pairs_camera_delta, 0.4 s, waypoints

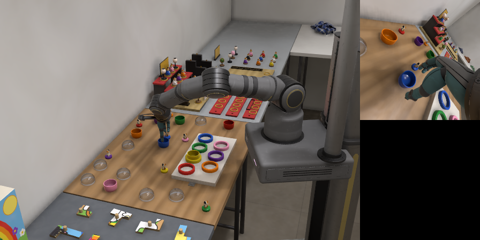R -66 59 1773, 4 89 46, 16 -46 87, 66, tips 12 0 105, 18 78 106, 3 78 105. Base. Camera 936, -3 -88 -46

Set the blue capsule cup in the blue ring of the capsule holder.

position x=-7 y=+2 z=+10 rotation rx=+0.1 ry=+0.2 rz=+0.7 grip=+1 thumb thumb_x=+0 thumb_y=+0 thumb_z=+0 index index_x=+0 index_y=+0 index_z=+0 middle middle_x=+0 middle_y=+0 middle_z=+0 | base forward=+0 left=+0 turn_left=+0.0
